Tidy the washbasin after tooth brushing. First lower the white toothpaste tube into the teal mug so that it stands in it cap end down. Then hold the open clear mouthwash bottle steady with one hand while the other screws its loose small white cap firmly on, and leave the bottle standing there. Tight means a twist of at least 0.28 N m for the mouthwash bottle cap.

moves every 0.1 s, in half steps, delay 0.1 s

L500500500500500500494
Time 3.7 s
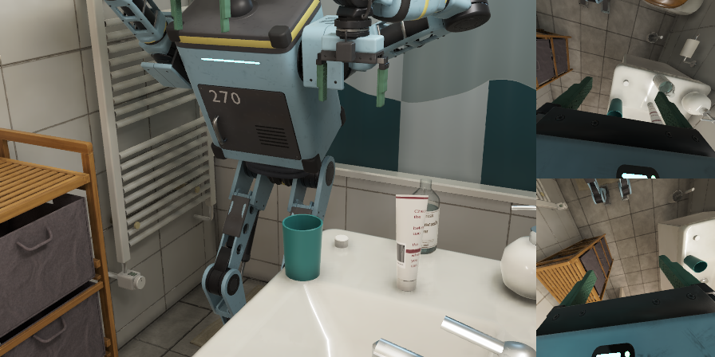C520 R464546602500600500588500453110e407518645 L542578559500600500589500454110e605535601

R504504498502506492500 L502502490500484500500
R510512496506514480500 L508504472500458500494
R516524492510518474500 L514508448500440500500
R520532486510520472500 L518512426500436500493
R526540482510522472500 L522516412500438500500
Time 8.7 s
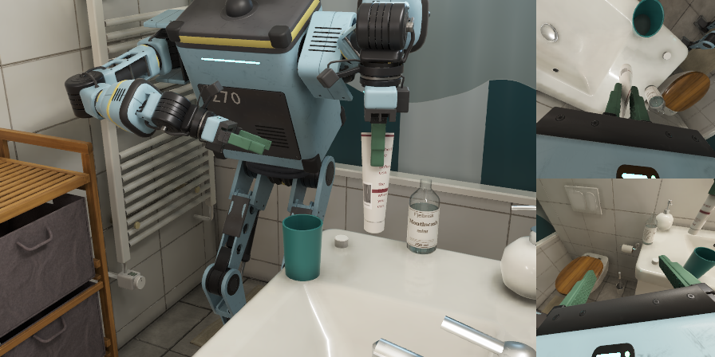C520 R499606572593531480487478403110e390587634 L543587498500600500512500599015e565536572

R522546474508522472500 L406460530e474484502
R520542476510520472500 L406470530e470488500
R518534478510520472500 L410482530e472496496
R512524482510522472500 L438506520e486506494
R508514486508520474500 L470528510
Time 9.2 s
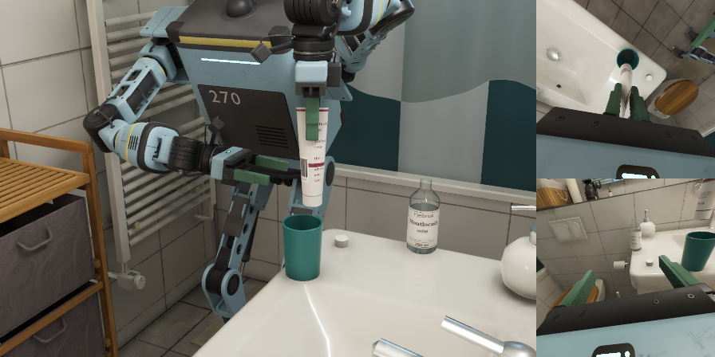C520 R505617566593508463464493407110e398610639 L518579506500600500512500599015e558532573

R504508492504512484500 L490524504
hold
R500500500500502498500 L500500500
R500500500
hold
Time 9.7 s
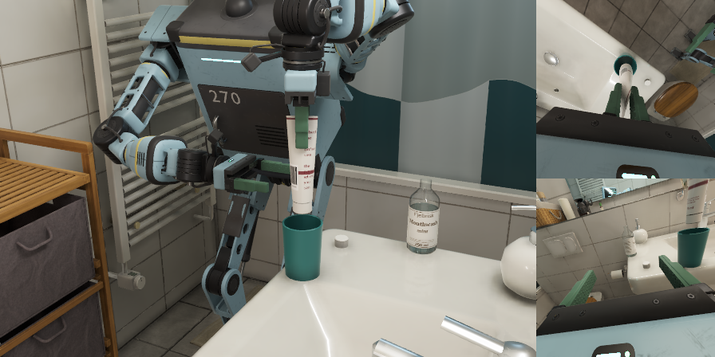C520 R505619564590500456456500410110e402620643 L515583507500600500512500599015e557533572

hold
hold
hold
L500516500
L500534500
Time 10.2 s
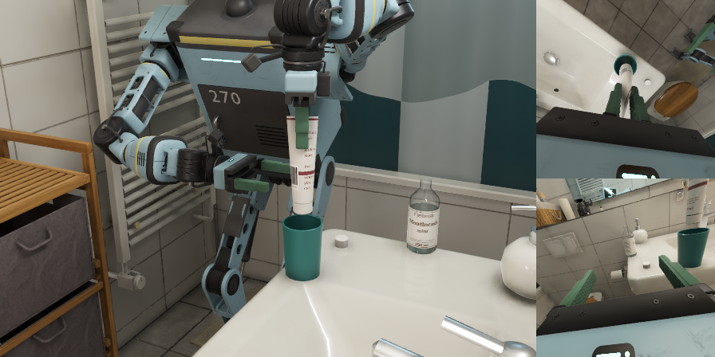C520 R506618564590500456456500410110e402620643 L515583507500600500512500599015e557533572

L500556498
L500572498
L500582500
L498580500
L498566498
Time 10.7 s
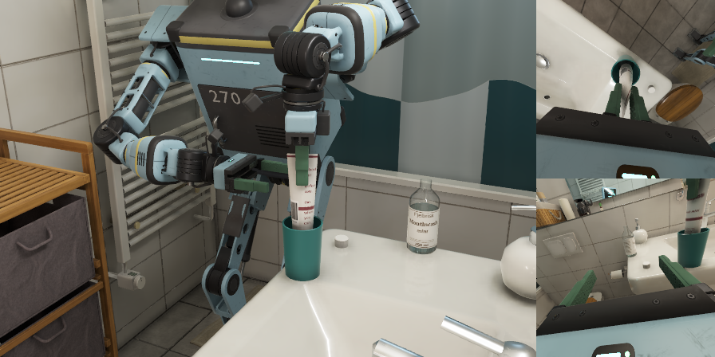C520 R506618564590500456456500410110e402620643 L515599507500600500512500599015e560538570

L500546498
L500530500
L500518502
L500508500
hold
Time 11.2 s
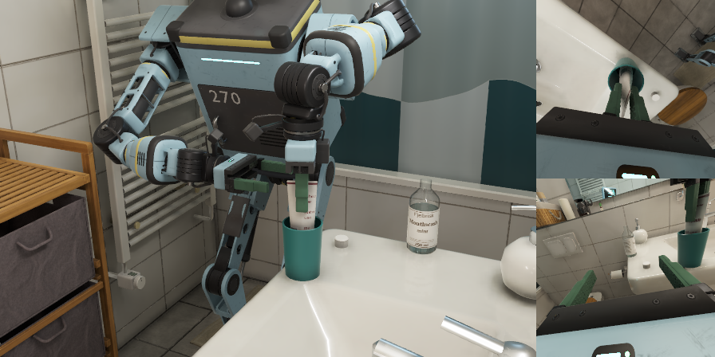C520 R506618564590500456456500410110e402620643 L515612507500600500512500599015e560543568

hold
hold
L500500500500500500530
hold
hold
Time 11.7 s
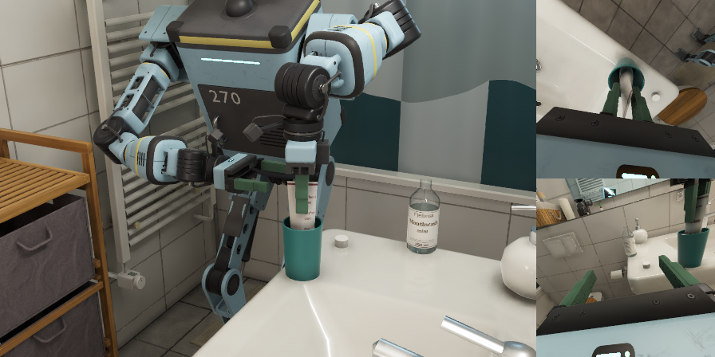C520 R506618564590500456456500410110e402620643 L515612507500600500512500599028e560543568

hold
hold
hold
L500490500
L500472500
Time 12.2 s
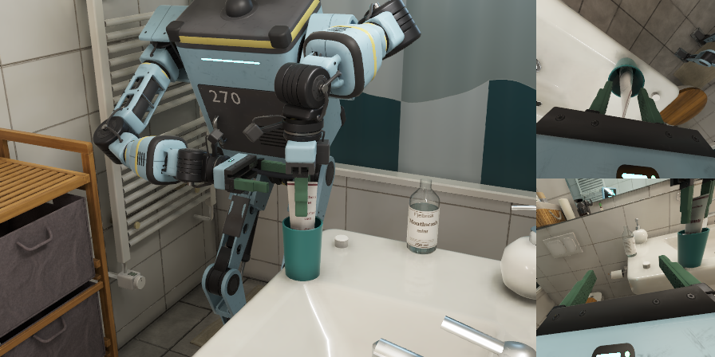C520 R506618564590500456456500410110e402620643 L515612507500600500512500599045e560543568

L500446502
L502424502
L518416506
L540424516500502500500
L566448524500504500500
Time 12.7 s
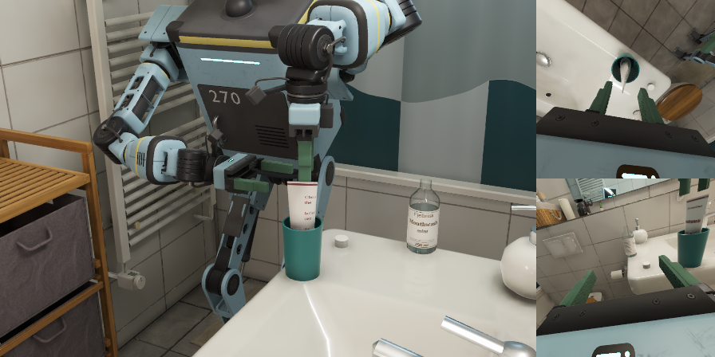C520 R505618564590500456456500410110e402620643 L518594508500600500512500599045e561537571

L584480530500504500500
L594502534502506500503
L596510534
L594512534500504498500
L594512536500506498500
